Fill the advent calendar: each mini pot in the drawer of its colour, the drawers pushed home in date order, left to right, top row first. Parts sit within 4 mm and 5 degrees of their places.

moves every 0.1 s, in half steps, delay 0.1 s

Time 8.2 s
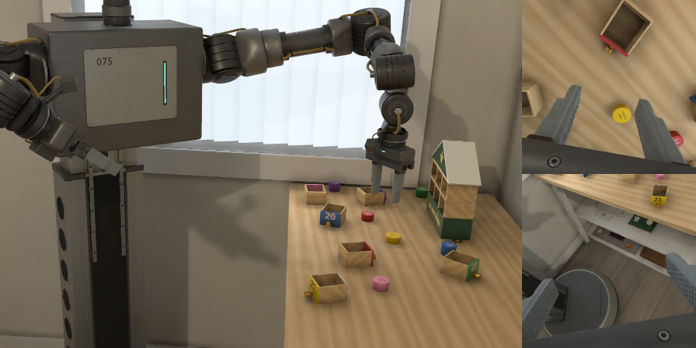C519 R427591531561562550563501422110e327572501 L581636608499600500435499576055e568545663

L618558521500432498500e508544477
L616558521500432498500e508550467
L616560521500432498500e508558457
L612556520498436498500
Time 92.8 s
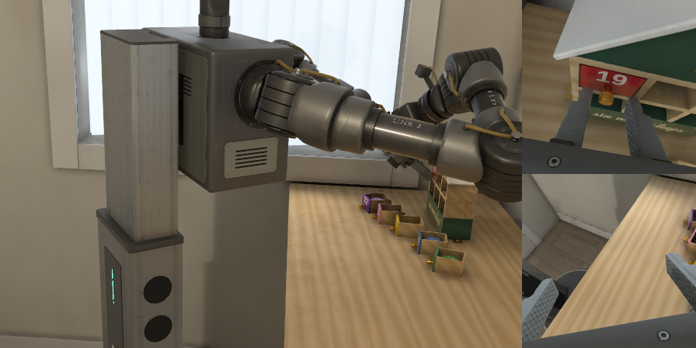C519 R569592593452562563580501560110e595572492 L619643680579562495493500400034e513571712

L426516424498506498500
L454522392499508496500
L470524373499510496500e531526465
R503500496 L473524369501510496500
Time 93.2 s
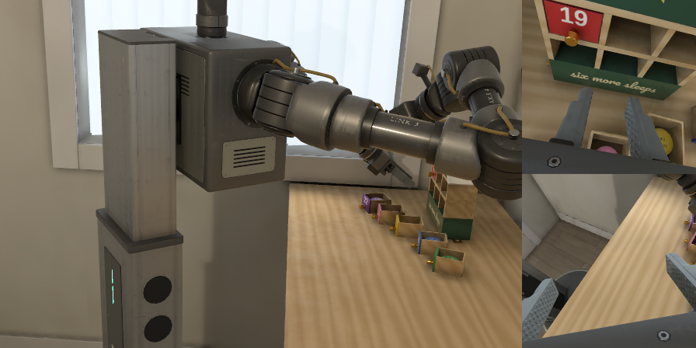C519 R568592594452562562580501560110e595572492 L605646663580560492490500401034e513575712

L471522369499510496500
L468524372499510496500
R498500500 L471522377499510496500
L474522386500508498500e536532437
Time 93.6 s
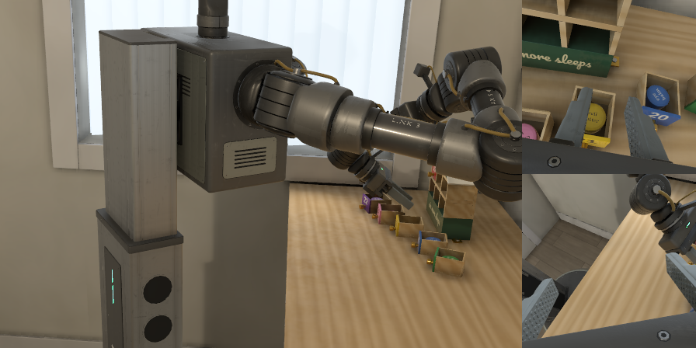C519 R568591594452562562580501560110e595572492 L599651636581557486483500402034e520583700

L483526426500506498500e525524454
L492530466
L497522493
hold
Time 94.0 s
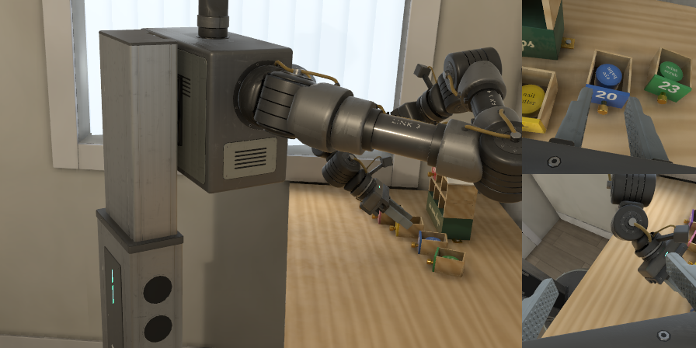C519 R568592593452562563580501560110e595572492 L596657622581557483479500402034e524588694

hold
hold
L504512499
L510526500
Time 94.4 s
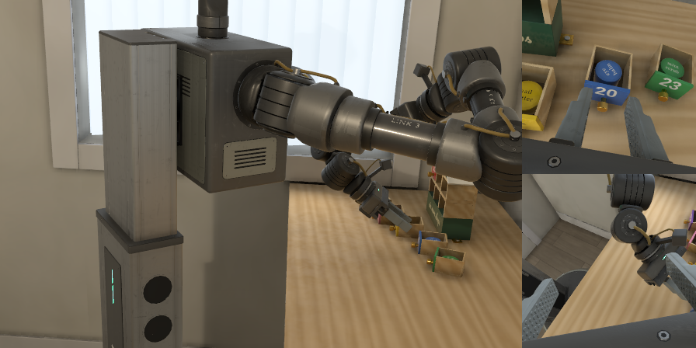C519 R568592593452562562580501560110e595572492 L596657622581556483479500402034e524588693

L517546497
L521556496
L521546496
L517528497
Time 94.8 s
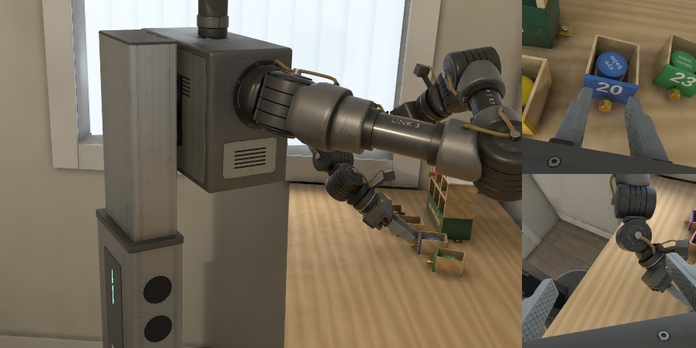C519 R568592593452562562580501560110e595572492 L599665622581556483479500402034e524593690

L510512500
hold
hold
hold
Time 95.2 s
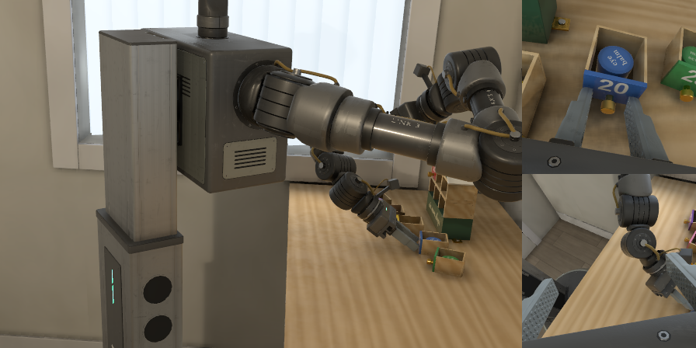C519 R568592593452562562580501560110e595572492 L602669621581556483479500402034e524595687

L498498498500500500466
hold
L500500500
hold
hold
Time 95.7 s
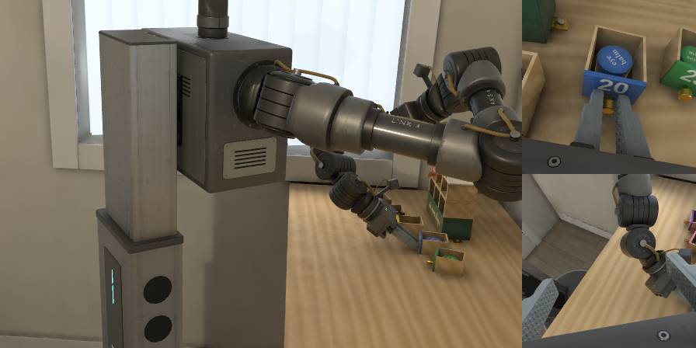C519 R568592593452562562580501560110e595572492 L602669621581556483479500402013e525595687

hold
L500494500
L500484500498500498500
L500464502499500496500
L499442504499500494500
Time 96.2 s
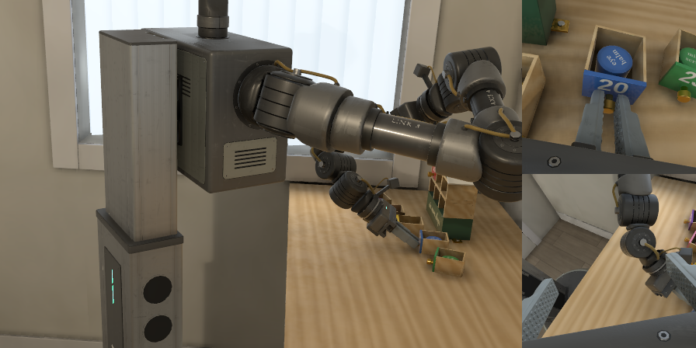C519 R568592593452562562580501560110e595572492 L602667621581556482479500402012e524594688

L498432514499498492500
L495436528499498494500
L494448546499496496500
L490460567498494498500e477464551
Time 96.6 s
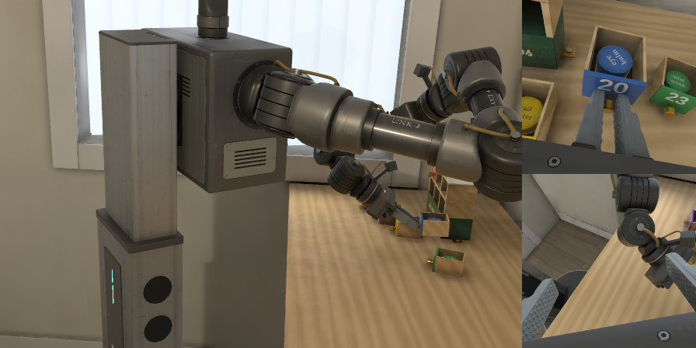C519 R568592593452562562580501560110e595572492 L601654625584552483480500402012e523586696

L487468585498492498500e469464558
L487472597500490498500
L484474601500490500500
L486472601500490500500
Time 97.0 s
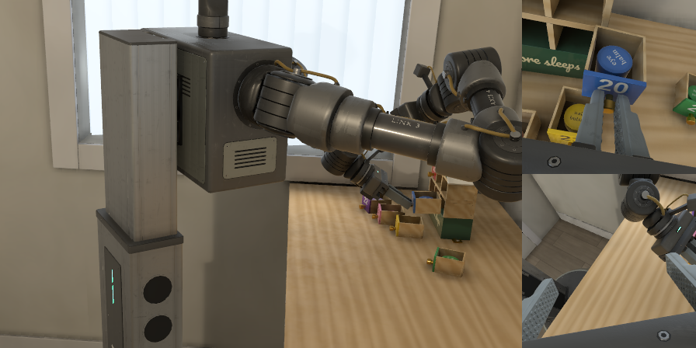C519 R568592593452562562580501560110e595572492 L598647643585551488486500401012e515579709

L486476591500492500500
L491480574500492500500
L495486552
L504490535500496502500e490480512
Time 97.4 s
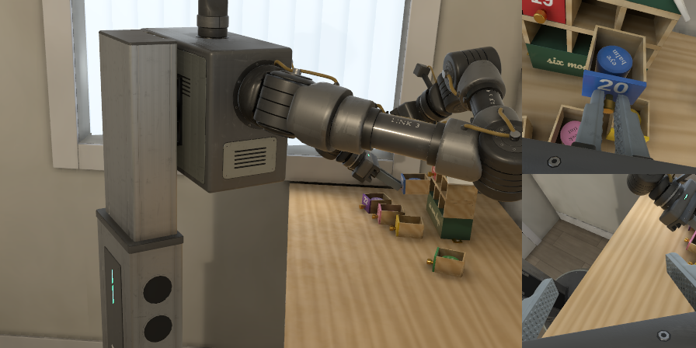C519 R568592594452562562580501560110e595572492 L596643661586551493492500400012e506575718

L510494522
L516496513501498504500
L519498507501498504500
L524496504501500506500
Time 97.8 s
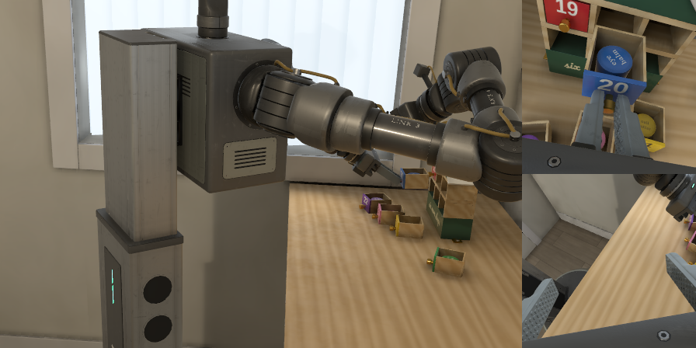C519 R568592593452562562580501560110e595572492 L597642665585553494493500400012e507572718

L520498500501500506500
L516498501
L508500499
hold
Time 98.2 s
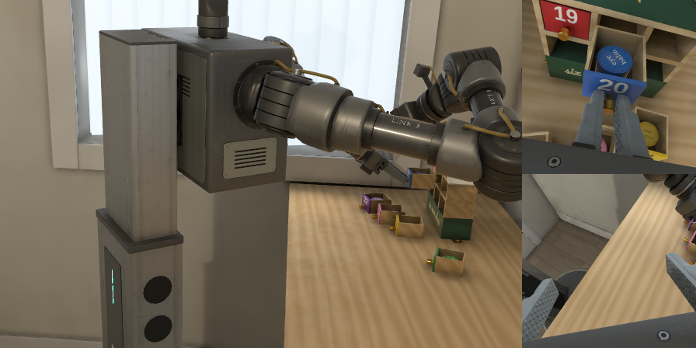C519 R568592593452562562580501560110e595572492 L602641666583556495494500400012e510571715

hold
L514498499500502502500
L533498496499504504500
L556500496499504504500
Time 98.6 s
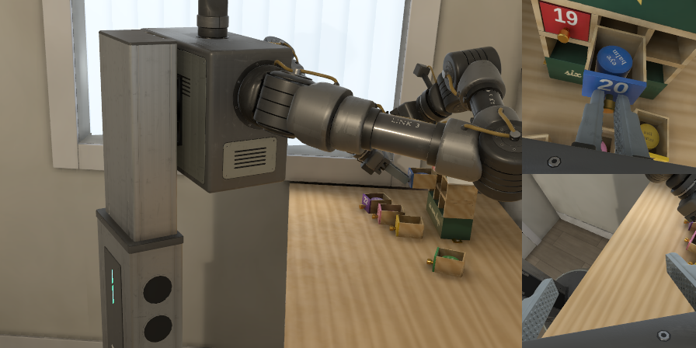C519 R568592593452562562580501560110e595572492 L603642666582556494493500400012e510570715

L568502496
L576496495
L578496494
L566498495
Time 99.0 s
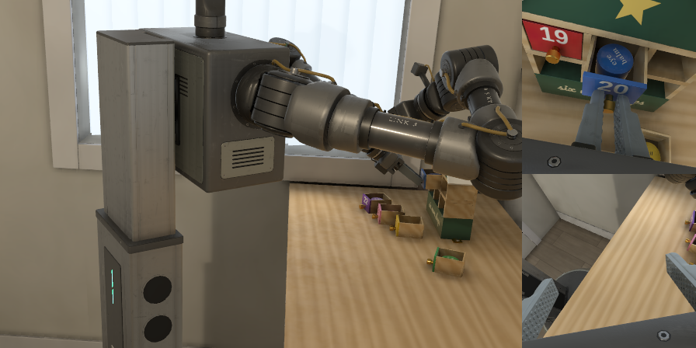C519 R567591594452562562580501560110e595572492 L613642665580559493491499400012e516571709

L552498495
L541500495
L537502496
L535502498
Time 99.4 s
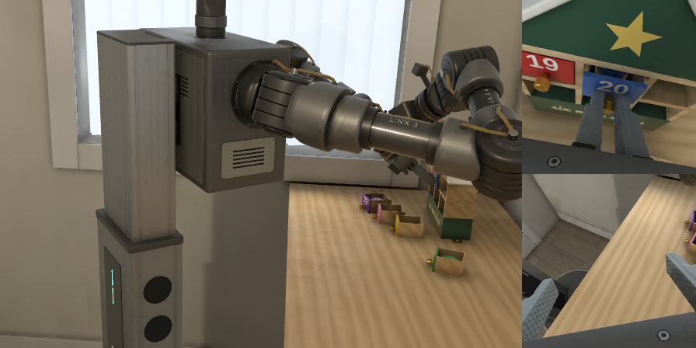C519 R567591593452562562580501560110e595572492 L620642664580559493492500400012e520572704

L533504498
L529504497
hold
hold
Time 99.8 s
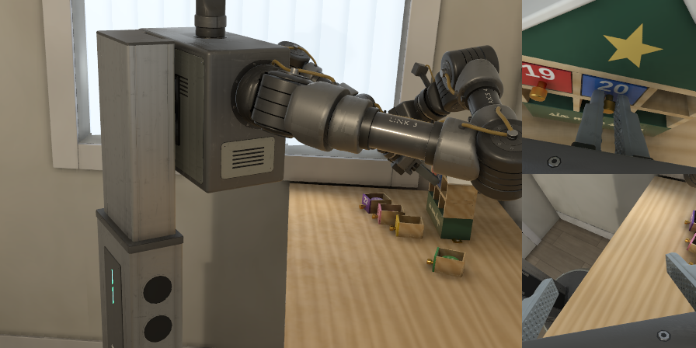C519 R567591593453562562580501560110e595572492 L622642664580559493492499400012e521572703

hold
L513504498501500496522
L500504498e497498504
L484504499
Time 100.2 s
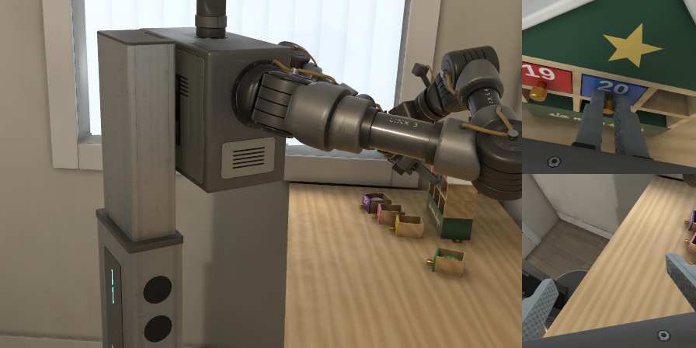C519 R568591593452562562580501560110e595572492 L622642664581558493492500400012e521572703

L464504500
R498498502 L429506500
L402510489498502500500
L395528465500506500500e465512536
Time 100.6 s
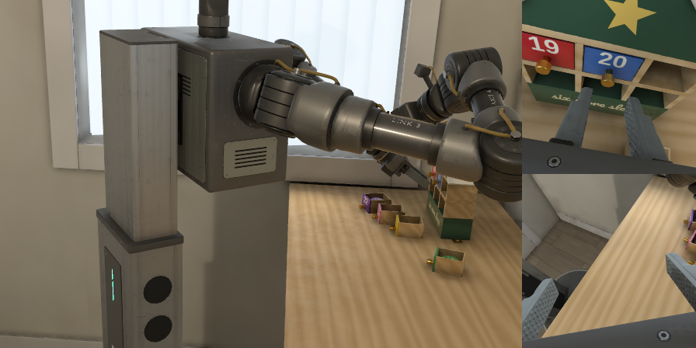C519 R568591593452562563580501560110e595572492 L609643663581558493491500400034e515572711

L401540440500508500500e478526519
L409546427500508500500e491534503
L421544433500506502500e494540497
L447540456e499536492
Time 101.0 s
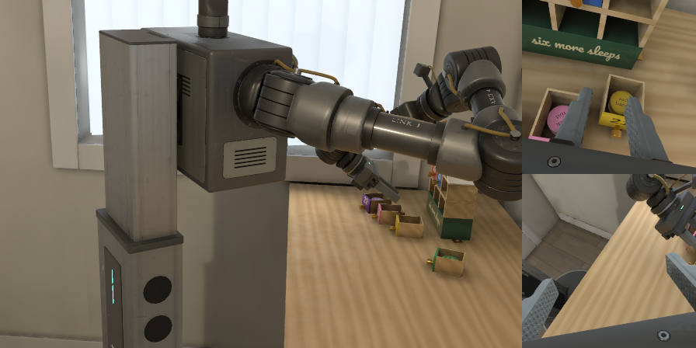C519 R568591593452562562580501560110e595572492 L590652650581558489486500401034e512578712

R498500500 L475536479500502500500e499534492
L495522493
L500510498
hold
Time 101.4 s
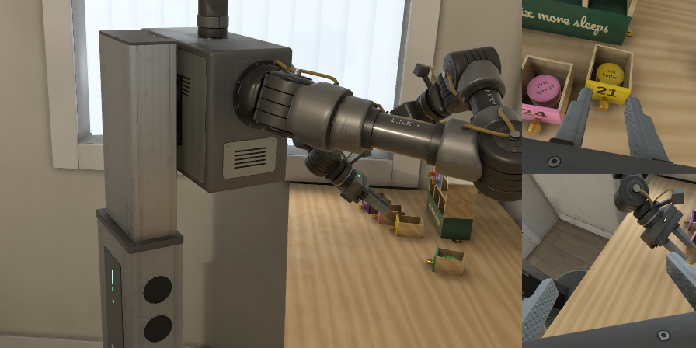C519 R568591594452562562580501560110e595572492 L587657648581558488486500401034e511583711

hold
hold
L504512501
L510526500
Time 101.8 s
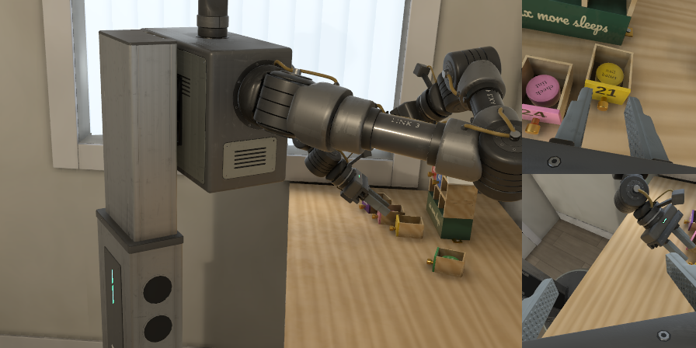C519 R568591593452562562580501560110e595572492 L587658648581558488486500401034e511583711

L517544497
L521554498
L519548497
L516530499
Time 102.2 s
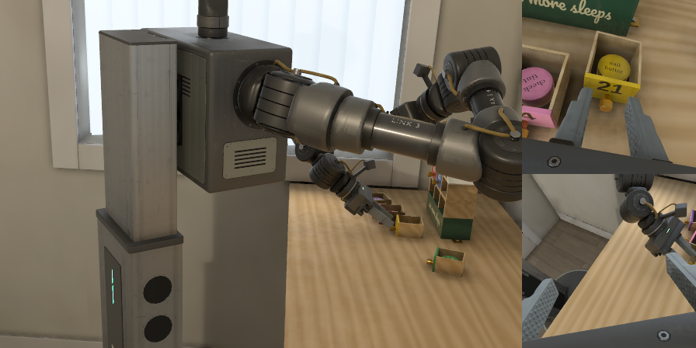C519 R568592593452562562580501560110e595572492 L591667647581558488485500401034e513590707

L510512500
hold
hold
L500500500500502500466
hold
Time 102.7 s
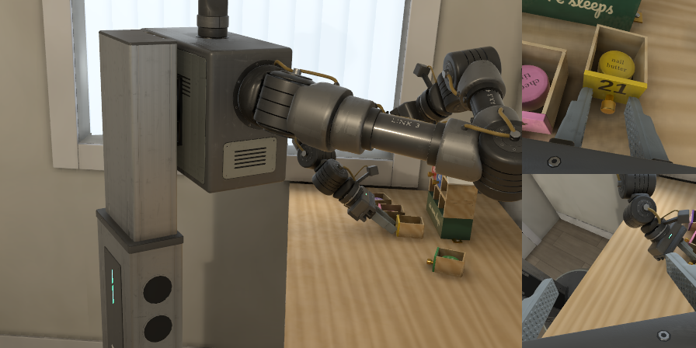C519 R568591593452562562580501560110e595572492 L593669647581558488485500401034e513591706

L500500500
R500500500
hold
hold
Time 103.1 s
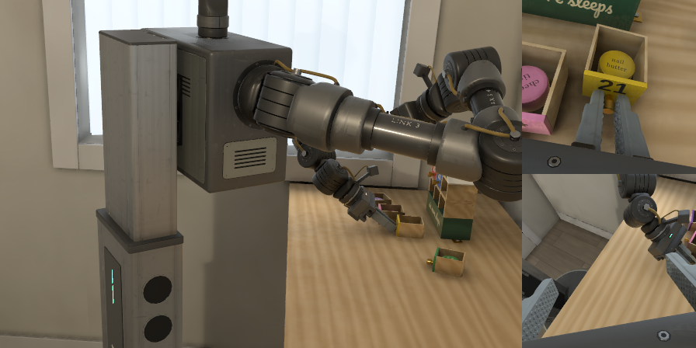C519 R568592593452562562580501560110e595572492 L593669647580558487485500401012e513591706

hold
L500492500
L500482500
L500468500
L500460500
L502454502500498500500e505464509
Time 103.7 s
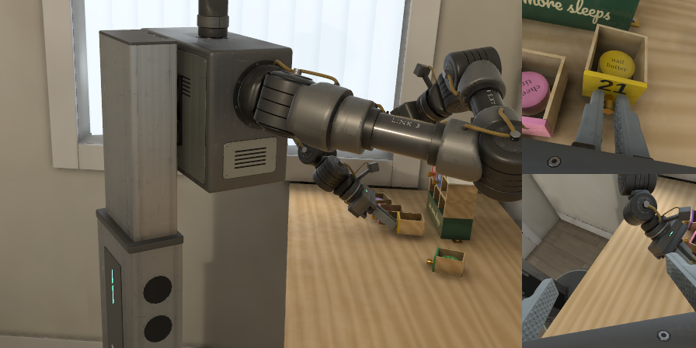C519 R568592593452562562580501560110e595572492 L593665647580558487485500401012e513588707

L504452503
L506454501500498500500
L510458502
L514460502500496500500
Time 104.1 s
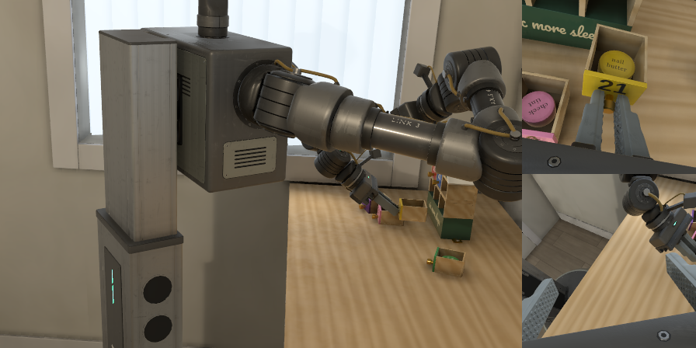C519 R568592593452562562580501560110e595572492 L593656647581558488486500401012e514582709

L517460505500494500500
L518462503500494500500
L520464504500494500500
L519470505
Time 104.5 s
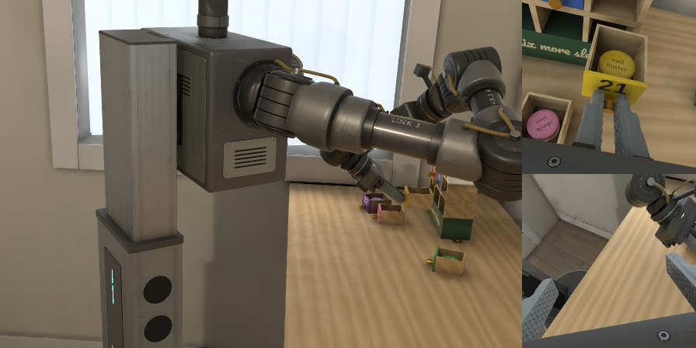C519 R568592593452562562580501560110e595572492 L597647648581558491490500401012e516576708

L517474505500496500500
L513478504500496498500
L511484504500496498500
L506492501
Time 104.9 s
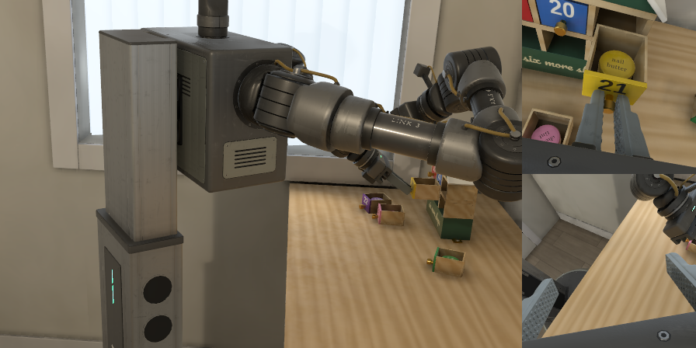C519 R568592593452562562580501560110e595572492 L601642649581558494493500400012e517573707

hold
hold
hold
L514500499
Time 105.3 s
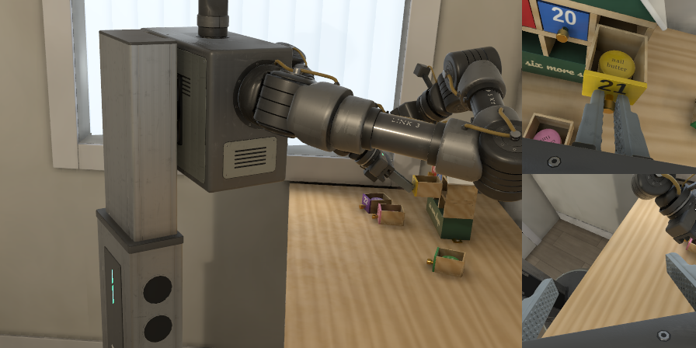C519 R568592593452562562580501560110e595572492 L601641649581558494493500400012e517573707

L533502498498500500500
L553502497
L565502497e529498461
L574500495e532498457
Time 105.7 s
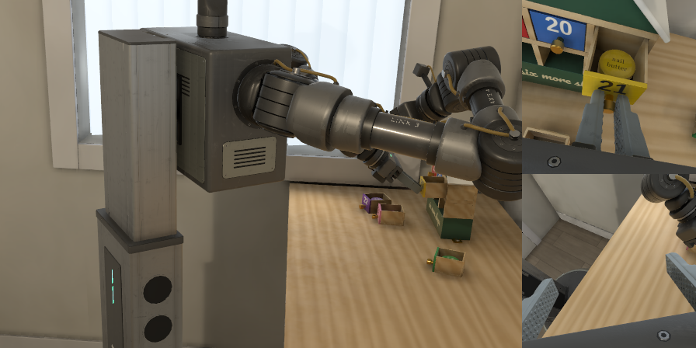C519 R568591594452562562580501560110e595572492 L608642649581558494493499400012e519574705

L574500495
L560500496
L543502498
L531504499
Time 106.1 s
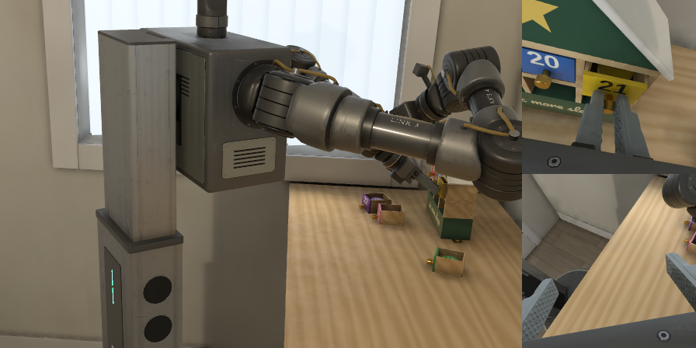C519 R568591593452562562580501560110e595572492 L619642648581558494493499400012e525574697

L527504499
L531504497
L537504498
hold
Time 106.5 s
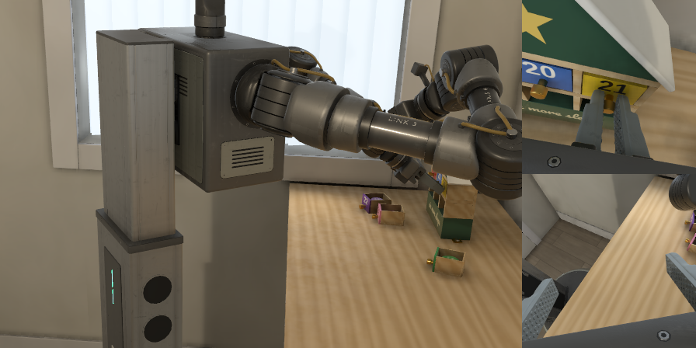C519 R567591594452562562580501560110e595572492 L621642648581558494493499400012e526574695

L525506498
hold
hold
L513506498498498498522
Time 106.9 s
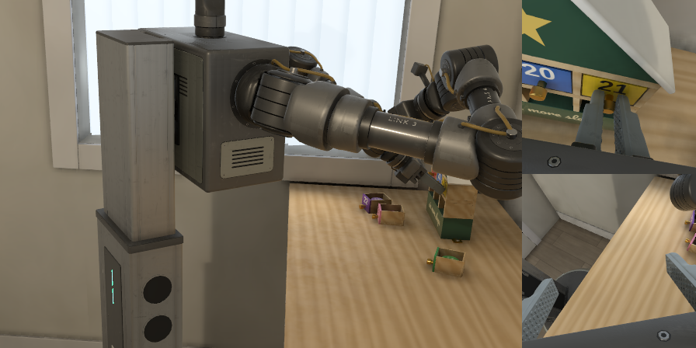C519 R567591594453562562580501560110e595572492 L621642648581559494493499400012e526574695

L500506500
L482506501
L459506503500500500500
L421504521500496500500
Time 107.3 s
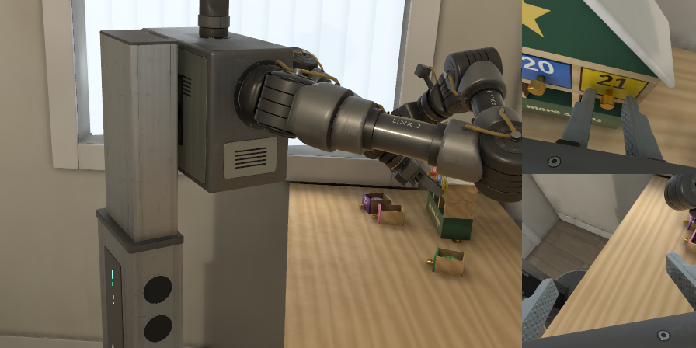C519 R569592593452562563580501560110e595572492 L618643648581558494494499400034e524575698

R495498503 L393508542500492500500
L388518567500486500500e438502576
L397526585500482502500e435502570
L404530595502480502500
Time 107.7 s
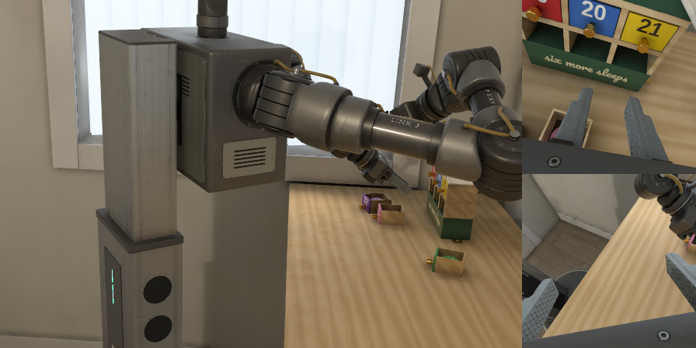C519 R568591594452562562580501560110e595572492 L596646660581558502503499400034e512575713

R500500498 L406530597502478502500
L406530597502478502500
L414530586500480500500
R500500500 L443532559500486500500e450514530
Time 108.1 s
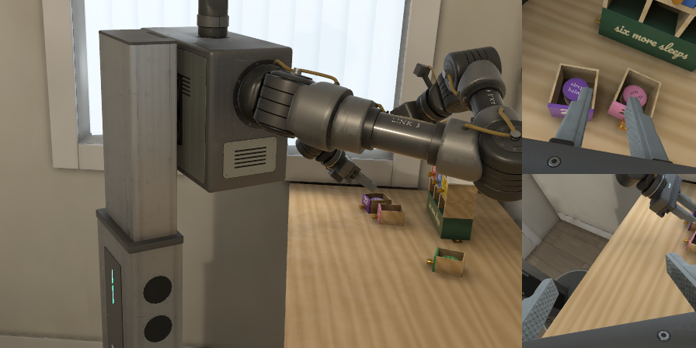C519 R568591594452562562580501560110e595572492 L577652680579559514518500402034e495578725

L473534528
L493522507
hold
hold
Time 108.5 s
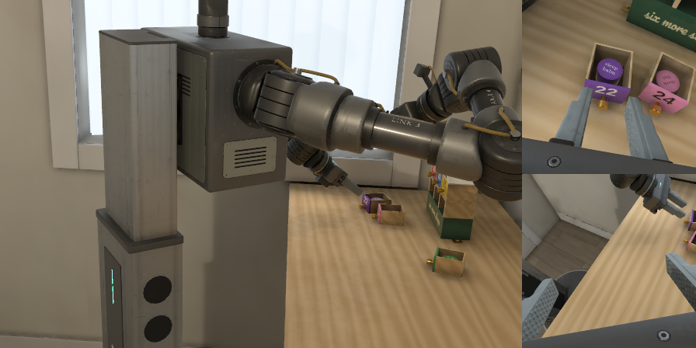C519 R569592593452562562580501560110e595572492 L573657683579559517521500402034e492580727

L500500502
hold
L502508500
L506518501
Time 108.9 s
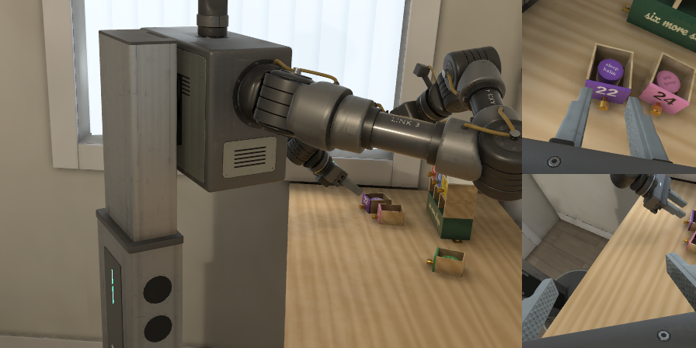C519 R568592594452562562580501560110e595572492 L573657684579559517521500402034e492581727

L512536502e495540493
L517554505e496554487
L519554507
L519536505
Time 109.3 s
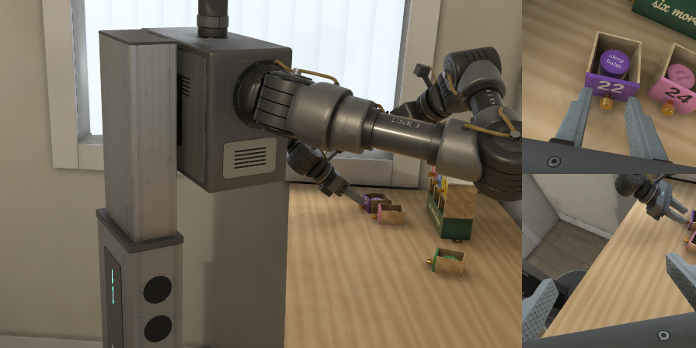C519 R568591594452562562580501560110e595572492 L577667685579559517521500402034e493589724

L514520502
L506508499
hold
hold
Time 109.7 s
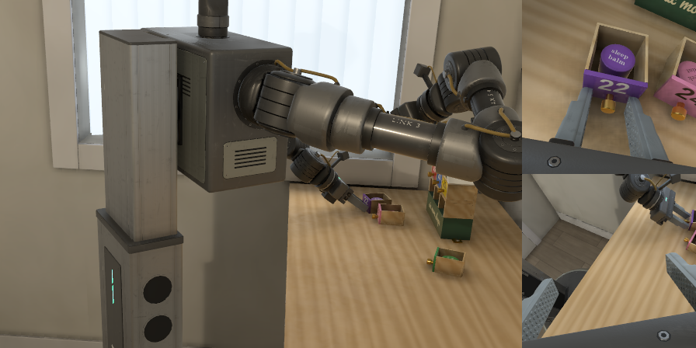C519 R568592593452562562580501560110e595572492 L578669685579559517521500402034e494591723

L500500502500500500466
hold
hold
hold
hold
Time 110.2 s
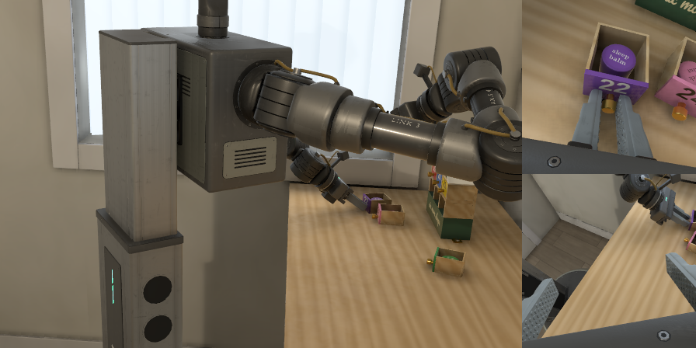C519 R568592594452562562580501560110e595572492 L578669685579559516521500402012e494591723

hold
L500498500
L500490500
L500478500500500498500
L502460498501500496500
